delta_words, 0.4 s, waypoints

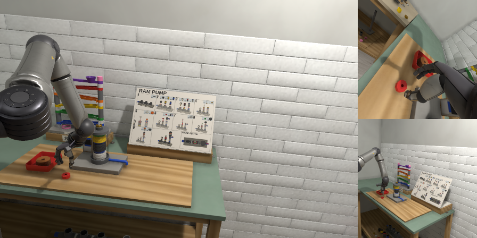R -413 532 825, 0 100 0, -93 0 38, 42, tips 12 12 104, 20 67 105, 5 67 106, -8 34 55. Base. Camera 611, 3 34 94, 100 -9 0

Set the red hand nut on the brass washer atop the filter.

R left 1 down 49 near 4 ccw 2 open 1t500500500i500500500m500500500r500500500 B500500500
